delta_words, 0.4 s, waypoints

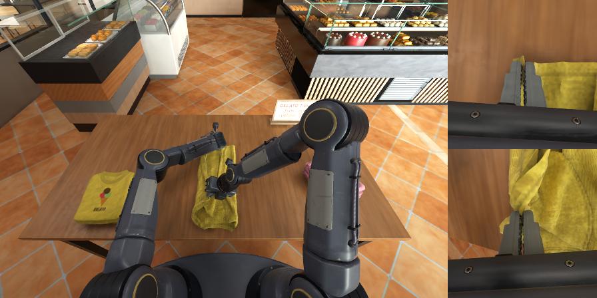R -57 689 352, -48 87 12, 88 48 3, 3. L -95 753 690, -30 75 58, 93 37 0, 3. Base. Head 0 49. Camera 1593, 0 75 66, 100 0 0

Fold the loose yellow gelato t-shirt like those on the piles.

R right 37 down 35 away 2 tipaway 0 close 2 L right 9 down 6 near 1 tipaway 2 cw 1 tipleft 5 close 2 B500500500 E501500
